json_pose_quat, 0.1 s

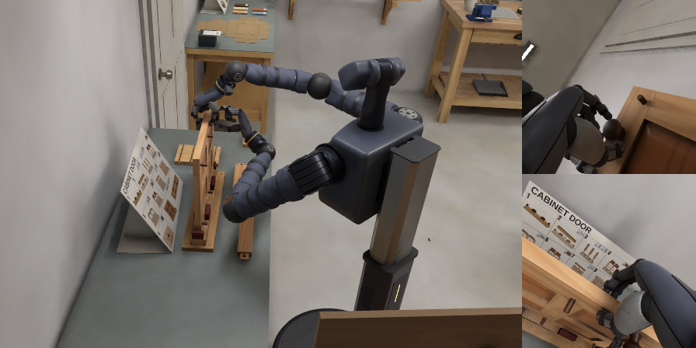R 606 193 359, 0 1 -100, 68 73 0, 18, tips 15 29 124, 23 62 125, 6 61 124, -10 43 56, -22 41 51. L 633 112 346, 71 70 11, -34 46 -82, 23, tips 16 -20 124, 15 -73 126, 7 -43 70, -10 -40 61, -21 -39 56. Base. Camera -714 1173 1268, 59 -57 -56, -67 -74 5
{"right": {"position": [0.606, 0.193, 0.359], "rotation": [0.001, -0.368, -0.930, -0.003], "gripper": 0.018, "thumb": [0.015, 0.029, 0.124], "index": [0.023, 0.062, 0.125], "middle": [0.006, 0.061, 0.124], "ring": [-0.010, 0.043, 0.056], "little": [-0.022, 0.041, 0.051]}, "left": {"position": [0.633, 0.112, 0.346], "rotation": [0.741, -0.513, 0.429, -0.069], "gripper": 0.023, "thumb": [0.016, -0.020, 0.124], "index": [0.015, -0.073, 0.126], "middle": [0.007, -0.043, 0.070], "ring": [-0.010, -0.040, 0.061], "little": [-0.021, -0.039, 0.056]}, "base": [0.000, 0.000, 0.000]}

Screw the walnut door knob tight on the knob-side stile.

{"right": {"gripper": 0.003, "thumb": [0.016, 0.040, 0.121], "index": [0.023, 0.057, 0.124], "middle": [0.006, 0.056, 0.122], "ring": [-0.010, 0.042, 0.056], "little": [-0.021, 0.041, 0.051]}, "left": {"position": [0.634, 0.112, 0.346], "rotation": [0.708, -0.592, 0.312, -0.225], "middle": [0.006, -0.043, 0.073], "ring": [-0.010, -0.040, 0.063], "little": [-0.021, -0.039, 0.058]}}
